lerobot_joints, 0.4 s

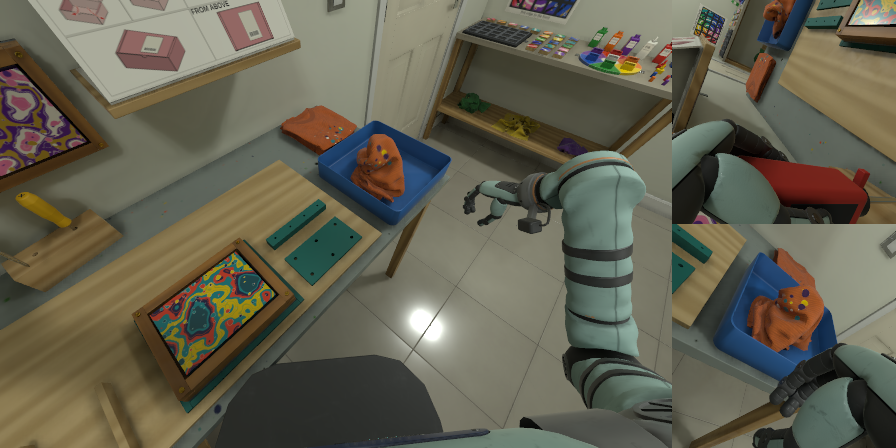R joints 15 36 18 126 92 -123 40, 419 -335 156, 0 0 -100, 94 34 0, 21, tips 13 23 105, 18 57 105, 4 56 105. L joints 16 73 33 74 131 -121 -30, 407 604 269, 20 18 -96, -60 80 2, 36, tips 21 -13 105, 17 -62 106, 2 -61 105. Torso joints 257. Base. Camera 124 -7 573, 58 -5 -81, -8 -100 1
{"right_j1.pos": 14.9, "right_j2.pos": 35.9, "right_j3.pos": 17.9, "right_j4.pos": 125.9, "right_j5.pos": 92.4, "right_j6.pos": -123.0, "right_j7.pos": 40.5, "right_grip.pos": 26, "right_thumb_x.pos": 12.6, "right_thumb_y.pos": 22.6, "right_thumb_z.pos": 104.6, "right_index_x.pos": 18.1, "right_index_y.pos": 56.7, "right_index_z.pos": 104.9, "right_middle_x.pos": 3.5, "right_middle_y.pos": 56.1, "right_middle_z.pos": 105.4, "left_j1.pos": 15.8, "left_j2.pos": 72.7, "left_j3.pos": 33.2, "left_j4.pos": 73.9, "left_j5.pos": 130.9, "left_j6.pos": -121.4, "left_j7.pos": -30.0, "left_grip.pos": 45, "left_thumb_x.pos": 21.3, "left_thumb_y.pos": -12.7, "left_thumb_z.pos": 104.7, "left_index_x.pos": 16.9, "left_index_y.pos": -62.1, "left_index_z.pos": 106.5, "left_middle_x.pos": 2.2, "left_middle_y.pos": -60.7, "left_middle_z.pos": 104.9, "t1.pos": 257.0, "forward.pos": 0.0, "left.pos": 0.0, "turn_left.pos": 0.0}

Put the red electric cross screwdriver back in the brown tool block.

{"right_j1.pos": 15.0, "right_j2.pos": 35.9, "right_j3.pos": 17.7, "right_j4.pos": 125.8, "right_j5.pos": 92.3, "right_j6.pos": -123.1, "right_j7.pos": 40.5, "right_grip.pos": 27, "right_thumb_x.pos": 12.6, "right_thumb_y.pos": 22.6, "right_thumb_z.pos": 104.6, "right_index_x.pos": 18.0, "right_index_y.pos": 57.3, "right_index_z.pos": 105.2, "right_middle_x.pos": 3.5, "right_middle_y.pos": 56.0, "right_middle_z.pos": 105.3, "left_j1.pos": 16.0, "left_j2.pos": 72.8, "left_j3.pos": 33.1, "left_j4.pos": 73.7, "left_j5.pos": 130.9, "left_j6.pos": -121.5, "left_j7.pos": -30.1, "left_grip.pos": 26, "left_thumb_x.pos": 20.1, "left_thumb_y.pos": -28.0, "left_thumb_z.pos": 101.8, "left_index_x.pos": 16.4, "left_index_y.pos": -49.0, "left_index_z.pos": 103.4, "left_middle_x.pos": 2.2, "left_middle_y.pos": -58.1, "left_middle_z.pos": 104.1, "t1.pos": 256.9, "forward.pos": 0.0, "left.pos": 0.0, "turn_left.pos": 0.0}
